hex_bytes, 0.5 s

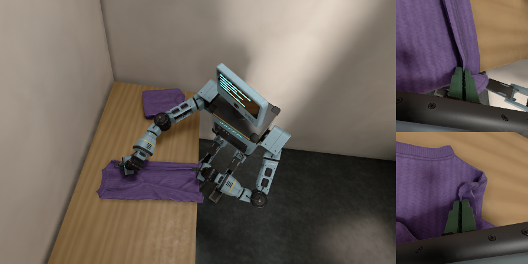R -285 1406 705, -54 80 27, -23 -45 86, 3. L 219 1412 726, -30 80 53, 39 -41 83, 3. Base. Camera 1436, 13 80 59, 99 -16 0

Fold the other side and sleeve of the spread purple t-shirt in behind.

80C7EC8027FD801699FFB7E87FE7FE7F48B59BFFFF800800800
